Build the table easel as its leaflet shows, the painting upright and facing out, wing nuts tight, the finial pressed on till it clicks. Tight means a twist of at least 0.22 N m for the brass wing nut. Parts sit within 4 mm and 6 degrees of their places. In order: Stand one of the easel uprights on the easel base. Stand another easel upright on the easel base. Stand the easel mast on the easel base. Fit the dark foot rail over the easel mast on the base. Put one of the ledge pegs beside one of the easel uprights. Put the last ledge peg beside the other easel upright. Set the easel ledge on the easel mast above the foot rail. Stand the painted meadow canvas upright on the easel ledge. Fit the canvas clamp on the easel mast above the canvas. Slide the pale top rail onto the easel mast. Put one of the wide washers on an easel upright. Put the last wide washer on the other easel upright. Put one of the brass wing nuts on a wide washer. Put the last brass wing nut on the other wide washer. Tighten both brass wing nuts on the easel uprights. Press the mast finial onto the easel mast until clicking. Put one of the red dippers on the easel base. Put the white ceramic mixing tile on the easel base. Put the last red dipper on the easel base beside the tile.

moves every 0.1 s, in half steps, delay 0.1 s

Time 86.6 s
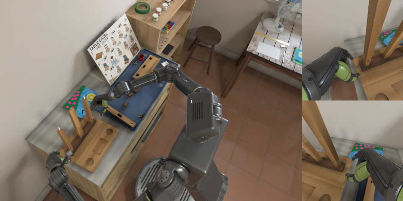C557 R445795417472579446411500546034t515513624i515581626m507543574r490541562l478540558e551755463 L411795343521587544590501456036t515488624i515419625m506456573r490459564l478460557e477761259

Rr500500502 Lr500500502l500500502
Rr500500502 Lr500501501
Lr500501501
Rr500499501 Ll501501501
R504498501r500499501
R504500503 L504496503
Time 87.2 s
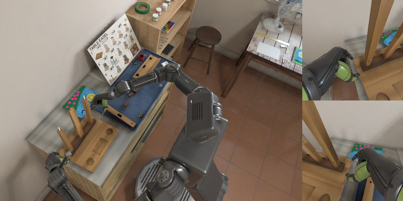C557 R445794417472579445411500546034t515513624i515581626m507543574r490541565l479540559e551755463 L410795343521587544590501456036t515488624i515419625m506456574r490460566l479461560e477761259

hold
R504498501 L504498501
hold
hold
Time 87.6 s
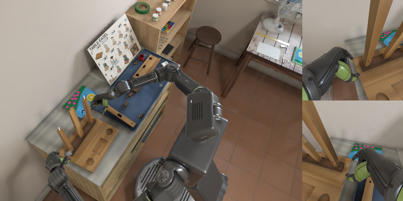C557 R445795417472579445411500546034t515513624i515581626m507543574r490540566l479540559e552755463 L411795344521587544590501456036t515488624i515419625m506456574r490460566l479461560e477761259

R520502517505504495500t500511500i500490500
R541506535513508490500t500512500i500488500e522484517
R557508549517510488500t500511500i500487499e533478524
R566508558518510485500t500504500
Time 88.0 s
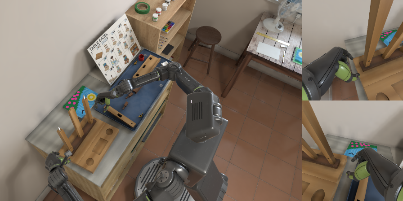C557 R452796424474585454414501551018t516524624i515570626m507543574r490540566l479540559e557752467 L411795344521587544590501456036t515488624i515419625m506456574r490460566l479461560e477761259

R571508561520512483500t500502500i500495500
R573508565522512483500t500503500i500498500
R575510565522512483500t500503499i500497499
R575510563522512483500t501514496i502487496m500500498r500500498l500500499e547480518
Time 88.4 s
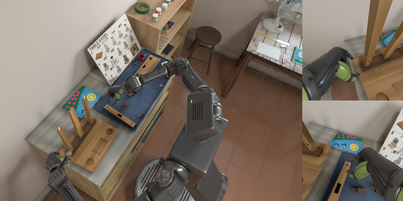C557 R468799439481594470419503559012t516527624i515565625m507543574r490540566l479540559e567749472 L411795344521587544590501456036t515488624i515419625m506456574r490460566l479461560e477761259

R575508565522512483500t500503499i500497499m499500500r501500500l500499500e542478515
R573508563522512483500t500509498i501492498m500500498r500500498l500500499e542482513
R573510563520512483500t501513496i502488496m500500497r500500497l501500497e544490510
R568508560520512485500t499494502i499507502m500500501r500500501l500500501e541490509
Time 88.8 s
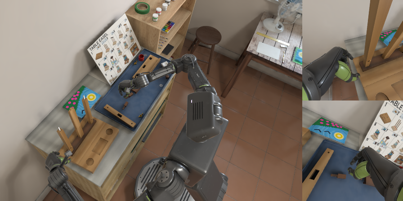C557 R485801454491599487426502567000t516539621i517553622m507543571r490540564l479539558e578745475 L411795344521587544590501456036t515488624i515419625m506456574r490460566l479461560e477761259

R559508553518510485500r500500502e531488506
R548506542515508488500l500500502
R534504530511506491500t500496501
R523504519507504495500
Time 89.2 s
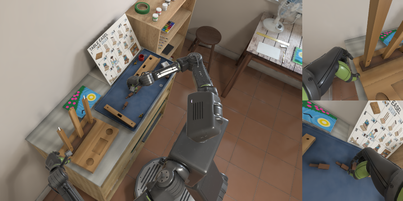C557 R496803464500600499430500572010t515528624i516564625m506543574r490540566l479539559e584743476 L411795344521587544590501456036t515488624i515419625m506456574r490460566l479461560e477761259

R513500508
hold
hold
hold
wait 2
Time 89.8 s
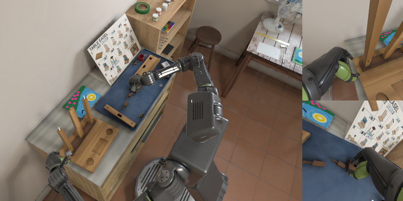C557 R497803466500600501431500572011t515528624i516565625m506543574r490540566l479539559e585743476 L411795344521587544590501456036t515488624i515419625m506456574r490460566l479461560e477761259

hold
R495508495
R491518491
R484526486
R480530485
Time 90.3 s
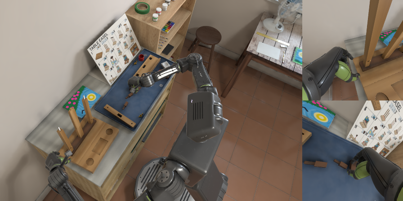C557 R495807464500600501431500572011t515528624i516565625m506543574r490540566l479539559e582745476 L411795344521587544590501456036t515488624i515419625m506456574r490460566l479461560e477761259

R486530488
R493524493
R499518496
R502516498
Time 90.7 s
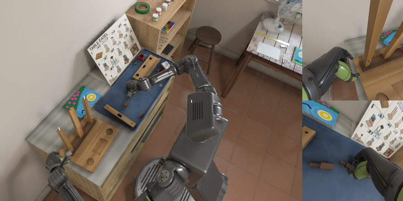C557 R492813462500600500431500572011t515528624i516565625m506543574r490540566l479539559e578748475 L411795344521587544590501456036t515488624i515419625m506456574r490460566l479461560e477761259

hold
hold
hold
Rt500506500i500496500
hold
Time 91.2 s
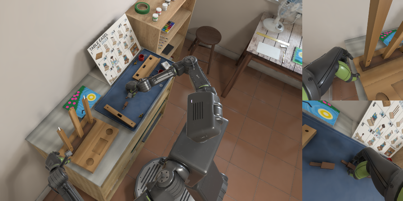C557 R492814462500600501431500572010t515529625i515564625m506543574r490540566l479539559e578749475 L411795344521587544590501456036t515488624i515419625m506456574r490460566l479461560e477761259

Ri500496500
Rt500506500i500496500
Rt500502500i500499500
Rt501507498i501495498
Rt502512496i502490496m500500497r500500497l500500497
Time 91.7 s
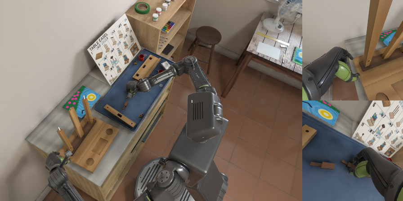C557 R492814462500600500431500572005t515532625i515561626m506543574r490540566l479539559e578749475 L411795344521587544590501456036t515488624i515419625m506456574r490460566l479461560e477761259

Rt501515494i502487495l501500497
Rm500500497r500500497
Rt501514495i502487496m500500497r500500497l501501498
Rm500500497l501501498
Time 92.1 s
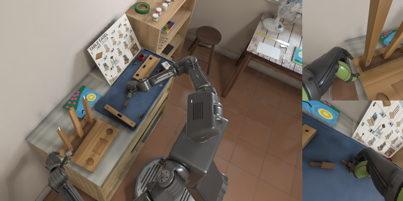C557 R492814462500600500431500572002t515534624i516560625m506543571r490540562l479539556e578749475 L411795344521587544590501456036t515488624i515419625m506456574r490460566l479461560e477761259

Rm500500497r500500497l500500498
R502498502m500500497r500500497l500500498
R502488502
R502474500t502514496m500500497r500501498l500501498
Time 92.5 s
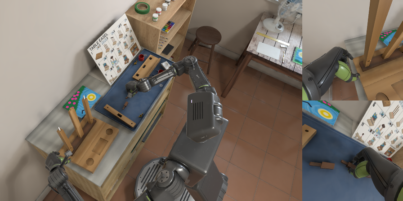C557 R492814462500600501431500572002t515534624i516560625m507544567r490540559l479540554e578749475 L411795344521587544590501456036t515488624i515419625m506456574r490460566l479461560e477761259

R502458500
R502452500e501474504
R502460500m500501498r499501499l500501499
R502472500
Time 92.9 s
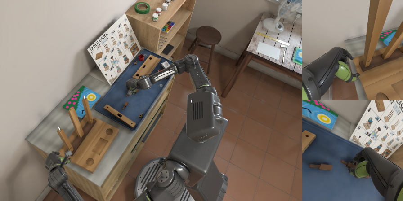C557 R492806462500600501431500572002t515534624i516560625m507544564r490541557l479541552e579744475 L411795344521587544590501456036t515488624i515419625m506456574r490460566l479461560e477761259

R502484500
Rr500501499
hold
hold
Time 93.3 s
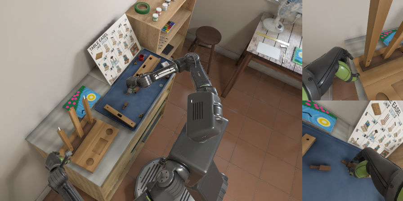C557 R492803462500600501431500572003t515534624i516560625m507545563r490542556l478542551e579744476 L411795344521587544590501456036t515488624i515419625m506456574r490460566l479461560e477761259

Le496486499
Le493470493
L502496500e491464493
Le491464495
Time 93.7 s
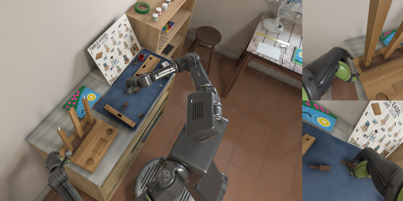C557 R492803462500600500431500572003t515534624i516560625m507545563r490542556l478542551e579744476 L411795344521587544590501456036t515488624i515419625m506456574r490460566l479461560e476755258

Le494470497
Le492468499
Le494470499
Le494474501
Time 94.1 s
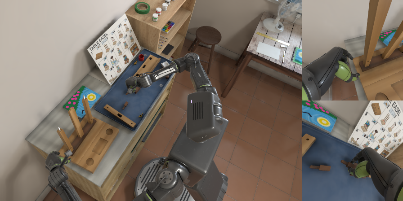C557 R492803462500600501431500572003t515534624i516560625m507545563r490542556l478542551e579744476 L411794344521587544590501456036t515488624i515419625m506456574r490460566l479461560e475748257

L504498499e494472501
Le492468503
R502498500 Le494472503
Le496474503
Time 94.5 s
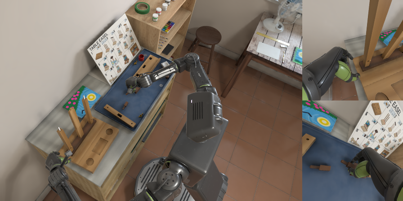C557 R492803462500600501431500572003t515534624i516560625m507545563r490542556l478542551e579743476 L411794344521587544590501456036t515488624i515419625m506456574r490460566l479461560e474742256

Le495474505
Le493474507
L502498500e493476507
Le493484507
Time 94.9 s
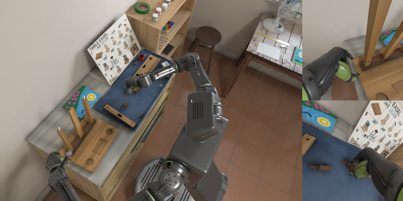C557 R492803462500600500431500572003t515534624i516560625m507545563r490542556l478542551e579743475 L411795344521587544590501456036t515488624i515419625m506456574r490460566l479461560e473736257

hold
hold
hold
hold
R494496489492504499500 L507482491492502501500
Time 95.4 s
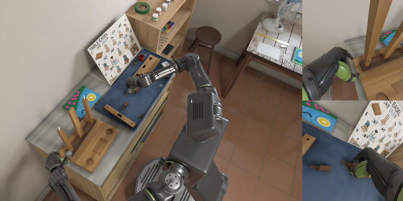C557 R492803462500600501431500572003t515534624i516560625m507545563r490542556l478542551e579744476 L411794344521587544590501456036t515488624i515419625m506456574r490460566l479461560e473735257

R489494477483510496500 L514466482484504502500
R484492468477514495500 L530454480478498501500
R481492464471516496500 L544452480474490501500
R481492462469518496500 L554454485472484502500
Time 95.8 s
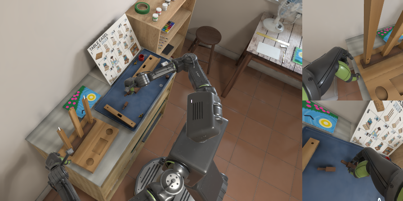C557 R489802456502599486437512577003t515534624i516560625m507545563r490542556l478542551e574744474 L415787340520592533590496457036t515488624i515419625m506456574r490460566l479461560e475730254

R479492460469518494500 L563458490472480502500
R478492458469518494500 L564462496474478501500
R479494460469520496500 L562468498474476503500
R479494460469520496500 L565472502476474503500
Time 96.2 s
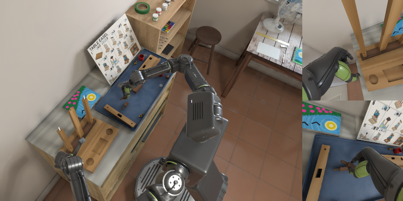C557 R484801446503593463449533579003t515534624i516560625m507545563r490542556l478542551e567746472 L428779337515597516596489473036t515488624i515419625m506456574r490460566l479461560e476726253

R481492460469518494500t503513496i502486495r500501500 L564478508478474503500
R481492460469518494500e474504489 L564484512478474501500e476464546
R481494460469518496500 L563488516478474503500
R481494460471518496500 L557498523480472505500
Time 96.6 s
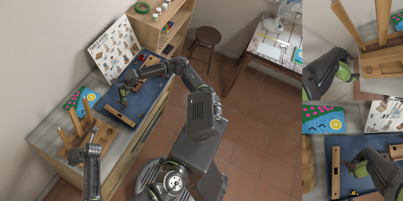C557 R479799436500581442463554575003t516534624i516560625m507545563r490543556l478542551e562747470 L441775339511599503599489495036t515488624i515419625m506456574r490460566l479461560e472719262

R480496458469518496500 L555510533482470504500
R481494460469518496500 L544526545489472506500
R482494458469520494500 L533542554495474507500
R480494458469520496500 L516552558501480506500e474510594
